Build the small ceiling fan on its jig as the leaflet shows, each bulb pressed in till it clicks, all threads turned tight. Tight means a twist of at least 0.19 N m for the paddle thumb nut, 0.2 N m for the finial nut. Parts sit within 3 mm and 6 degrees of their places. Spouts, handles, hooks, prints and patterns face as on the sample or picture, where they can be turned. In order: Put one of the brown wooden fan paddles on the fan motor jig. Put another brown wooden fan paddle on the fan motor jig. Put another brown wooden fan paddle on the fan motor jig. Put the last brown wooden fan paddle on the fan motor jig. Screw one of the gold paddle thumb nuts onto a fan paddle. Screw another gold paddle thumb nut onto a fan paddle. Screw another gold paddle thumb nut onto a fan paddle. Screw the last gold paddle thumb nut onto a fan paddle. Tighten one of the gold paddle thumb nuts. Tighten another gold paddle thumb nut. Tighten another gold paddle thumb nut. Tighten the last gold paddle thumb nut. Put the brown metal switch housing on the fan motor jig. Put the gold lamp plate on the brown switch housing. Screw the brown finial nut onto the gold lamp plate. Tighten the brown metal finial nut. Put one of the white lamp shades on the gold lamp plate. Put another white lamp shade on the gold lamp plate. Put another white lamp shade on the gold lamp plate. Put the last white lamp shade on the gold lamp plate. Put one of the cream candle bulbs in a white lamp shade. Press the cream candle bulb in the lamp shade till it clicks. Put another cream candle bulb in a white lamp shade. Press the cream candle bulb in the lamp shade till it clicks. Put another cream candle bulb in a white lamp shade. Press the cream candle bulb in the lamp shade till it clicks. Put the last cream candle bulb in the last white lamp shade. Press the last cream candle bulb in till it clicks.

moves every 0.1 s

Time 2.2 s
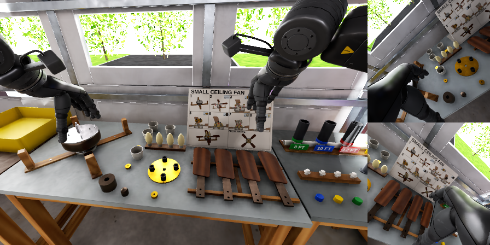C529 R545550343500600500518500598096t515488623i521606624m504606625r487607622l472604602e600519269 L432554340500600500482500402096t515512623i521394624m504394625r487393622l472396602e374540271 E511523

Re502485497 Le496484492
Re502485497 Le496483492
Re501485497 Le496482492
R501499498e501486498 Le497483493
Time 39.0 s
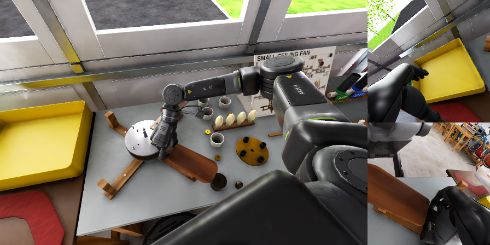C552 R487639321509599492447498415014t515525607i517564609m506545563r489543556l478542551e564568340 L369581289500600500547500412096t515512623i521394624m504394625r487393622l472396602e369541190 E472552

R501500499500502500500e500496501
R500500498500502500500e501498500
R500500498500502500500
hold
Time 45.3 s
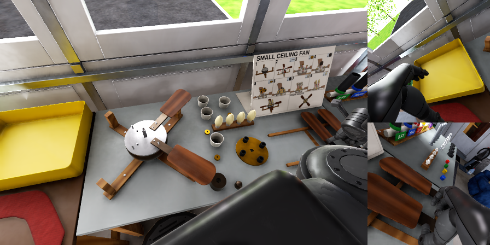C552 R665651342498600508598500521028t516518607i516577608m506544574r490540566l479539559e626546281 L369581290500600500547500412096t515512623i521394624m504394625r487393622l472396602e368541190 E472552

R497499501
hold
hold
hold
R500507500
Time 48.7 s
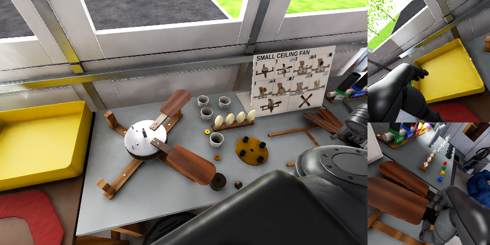C552 R664643342498600508598500520014t518525607i517564609m506544567r490540559l479540554e626541278 L369581289500600500547500412096t515512623i521394624m504394625r487393622l472396602e368541190 E472552

R471442504502494501500m500500497r500501498l500501498
R457453506502490501500
R445466508503486501500
R437479509504485501500m500501498r500501498l500501499e499493484
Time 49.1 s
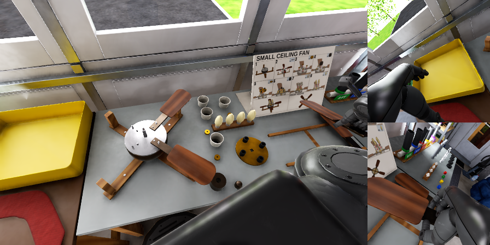C552 R650624344497599510595500532014t518525607i517564609m506544564r490541557l479541552e626532266 L369581290500600500547500412096t515512623i521394624m504394625r487393622l472396602e368541190 E472552

R433489509504484502500e500500490
R432495509504484503500e501504495
R434498509504484503500
R433498510504485503500
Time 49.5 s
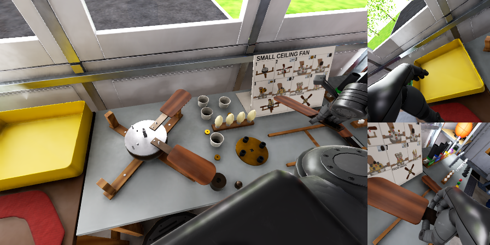C552 R624621348492599514586500551014t518525607i517564609m506545562r490542556l478542551e626533263 L369581290500600500547500412096t515512623i521394624m504394625r487393622l472396602e369541190 E472552

R432498510503485502500
R432498510503484503500
R433498509503484503500t498507496r500501500e500513520
R434498509503485503500e500516523
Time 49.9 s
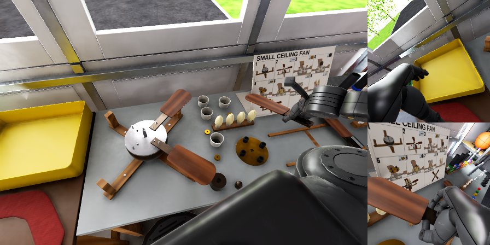C552 R598621351486598516573500568014t518525607i517564609m506545562r490542556l478542551e627536270 L369581290500600500547500412096t515512623i521394624m504394625r487393622l472396602e369541190 E472552

R433498509503485503500
R434498509502485503500
R433498509502487503500
R432498508501491503500
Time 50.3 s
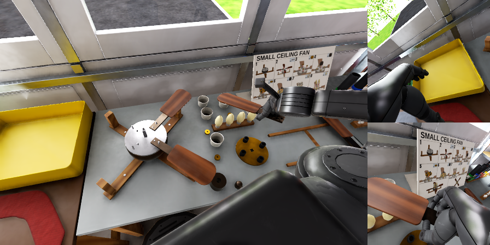C552 R571620354479597515559500581014t517525608i517564609m506545562r490543556l478542551e625543283 L369581290500600500547500412096t515512623i521394624m504394625r487393622l472396602e369541190 E472552

R431498507501495502500
R431497505
R432497504
R433498502
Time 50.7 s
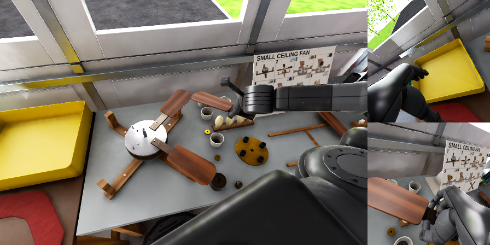C552 R545619356477596515555500583014t517525608i517564609m506545562r490543556l478542551e615554306 L369581289500600500547500412096t515512623i521394624m504394625r487393622l472396602e369541190 E472552

R432498501e447526559
R432498500
R432497499
R432498498
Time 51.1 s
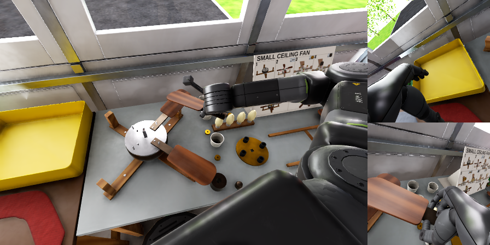C552 R519619356477596515555500583014t517525608i517564609m506545562r490543556l478542551e593564327 L369581289500600500547500412096t515512623i521394624m504394625r487393622l472396602e369541190 E472552

R432497498
R432497498e430502530
R433497498t498507495i503486493e428484526
R433497498e425470521
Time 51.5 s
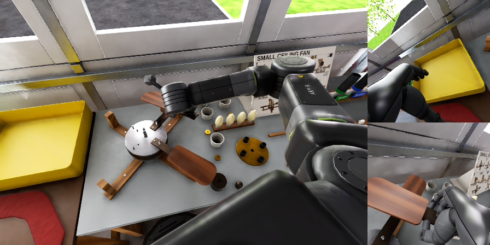C552 R492619356477596515555500583014t517525607i517564609m506545562r490543556l478542551e565565340 L369581289500600500547500412096t515512623i521394624m504394625r487393622l472396602e369541190 E472552

R434497498e426474512
R434497498e431486504
R434497498
R434498498
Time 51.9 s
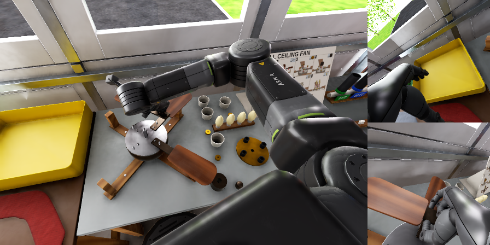C552 R466618355478596515555500583014t516525607i518564609m506545562r490543556l478542551e538559342 L369581289500600500547500412096t515512623i521394624m504394625r487393622l472396602e370541190 E472552

R436501497
R438506497
R449514498
R467525499
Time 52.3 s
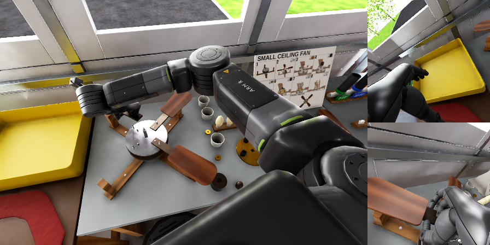C552 R441621354478596515555500583014t516525607i518564609m506545562r490543556l478542551e515561336 L369581289500600500547500412096t515512623i521394624m504394625r487393622l472396602e370541190 E472552

R486530500
R497529500
R502519501
R502509500
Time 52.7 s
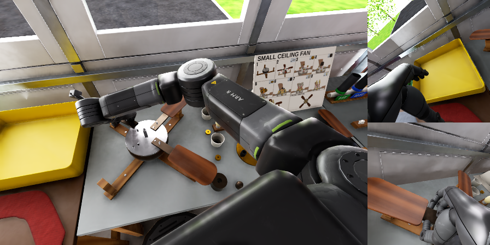C552 R437632354478596515555500583014t516525607i518564609m506545562r490543556l478542551e510567332 L370581290500600500547500412096t515512623i521394624m504394625r487393622l472396602e370541190 E472552

hold
hold
hold
hold
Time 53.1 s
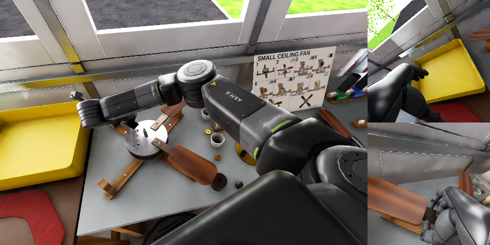C552 R437632354477596515555500583014t516525607i518564609m506545562r490543556l478542551e510567332 L369581289500600500547500412096t515512623i521394624m504394625r487393622l472396602e370541190 E472552

hold
R503498499
R504498499
R504498499
hold
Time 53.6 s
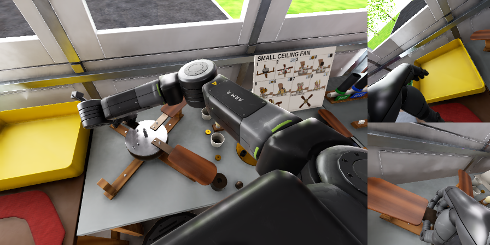C552 R438632354477596515555500583014t516525607i518564609m506545562r490543556l478542551e511567333 L369581289500600500547500412096t515512623i521394624m504394625r487393622l472396602e370541190 E472552

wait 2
R502499500
R502501500500500501500
R502502500500500502500
R502503500
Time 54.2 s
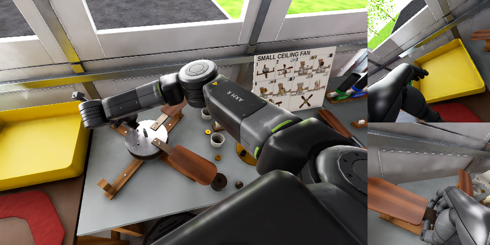C552 R438633354476596515555501583014t516525607i518564609m506545562r490543556l478542551e511568333 L369581289500600500547500412096t515512623i521394624m504394625r487393622l472396602e370541190 E472552

R502502500500500502500
R501502499
R501501499
R501501499
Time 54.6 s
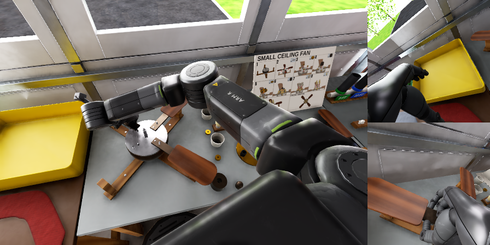C552 R438634354475596515555502583014t516525607i518564609m506545562r490543556l478542551e512568333 L369581289500600500547500412096t515512623i521394624m504394625r487393622l472396602e370541190 E472552

R501501500500500500500
R501503500499500498500
R501504500497500496500
R501504500496500494500
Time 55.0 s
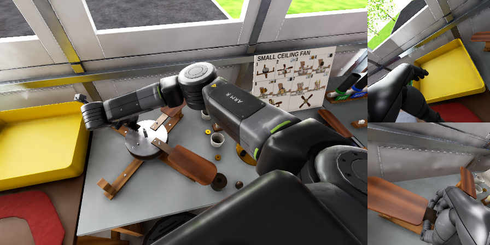C552 R438636354478597513555501583014t516525607i518564609m506545562r490543556l478542551e510569332 L369581289500600500547500412096t515512623i521394624m504394625r487393622l472396602e370541190 E472552

R501504500495500493500
R501504500495500492500
R501504500495500493500
R501504500496500495500
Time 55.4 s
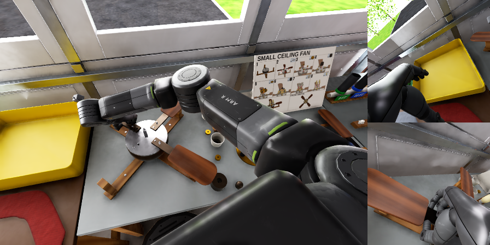C552 R438638354488599506555501583014t516525607i518564609m506545562r490543556l478542551e506569330 L369581290500600500547500412096t515512623i521394624m504394625r487393622l472396602e370541190 E472552

R502503500498500497500
hold
hold
hold
Rt500504498i501492497
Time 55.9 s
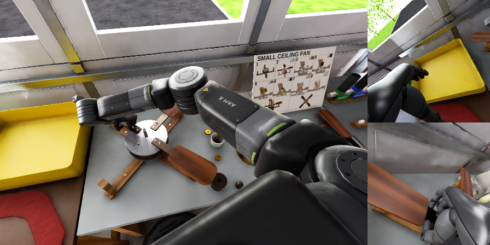C552 R438639354491599505556501583014t516525607i518564609m506545562r490543556l478542551e505570329 L369581290500600500547500412096t515512623i521394624m504394625r487393622l472396602e370541190 E472552

Rt500501500i500499500
Rt500499500i500501500
Rt500498500i500501500
Rt499497499i500501499
Rt499497499i500502499
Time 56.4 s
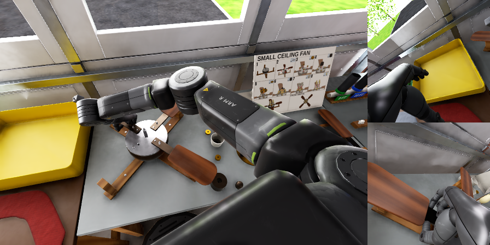C552 R438639354491599505555501583018t516523607i518567609m506545562r490543556l478542551e505570329 L369581290500600500547500412096t515512623i521394624m504394625r487393622l472396602e370541190 E472552

Rt498493500i499510499m500499504r500499502l500499502
Rt499493500i498510499m500498507r500500504l500499503
Rt500496500i498507500m500498507r500499504l501497504
Rt502500500i499502500m500500506r500497504l501499505
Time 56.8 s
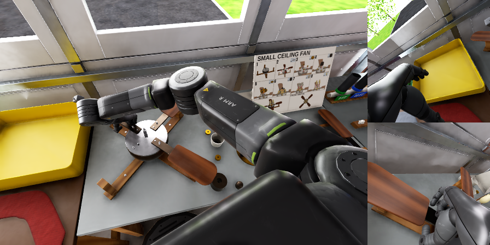C552 R438639354491599505555501583028t515516607i517576608m506543569r490542560l478540554e505570329 L369581290500600500547500412096t515512623i521394624m504394625r487393622l472396602e370541190 E472552

Rm500501505r500497504l500500503
Rt501501500r500499505l500500503
R501498499
Rm500500501r500500502
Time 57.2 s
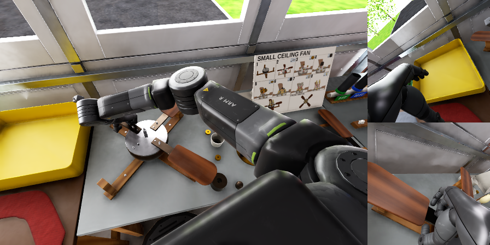C552 R438639354491599505555501583028t516517607i516576608m506544573r490540565l478539558e505570329 L369581290500600500547500412096t515512623i521394624m504394625r487393622l472396602e370541190 E472552

R501490499r500500501l500500501
R501474500
R511459500
R530452499
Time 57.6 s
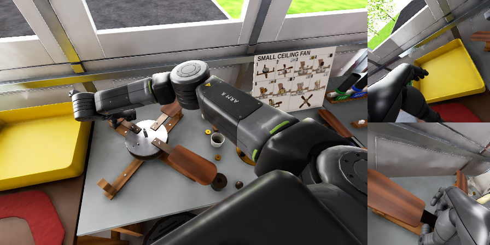C552 R439631354490599505555501583028t516517607i516576608m506543574r490540566l478539559e507565331 L370581290500600500547500412096t515512623i521394624m504394625r487393622l472396602e370541190 E472552

R552458499500502500500
R567470499500503500500e556471525
R575484498499505500500e558466520
R577493497499506499500e557464514
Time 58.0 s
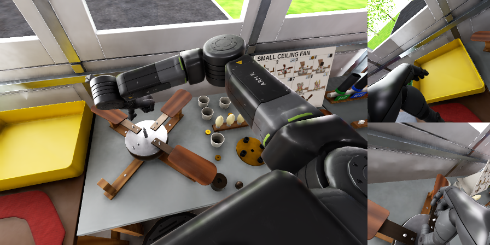C552 R461619354490599506558501581028t516517607i516576608m506543574r490540566l478539559e527554341 L370581290500600500547500412096t515512623i521394624m504394625r487393622l472396602e370541190 E472552

R579497497499508499500e561475509
R578498497499508499500
R578497498499508499500
R579498498500508499500
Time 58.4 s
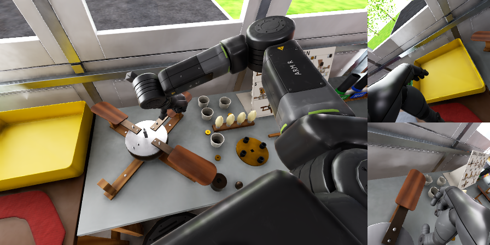C552 R491618353491599506566501575028t516517607i516576608m506543574r490540566l478539559e553547343 L369582290500600500547500412096t515512623i521394624m504394625r487393622l472396602e370541190 E472552

R579497497500508499500
R577497497500507499500
R578497497499507499500
R577497497500508500500
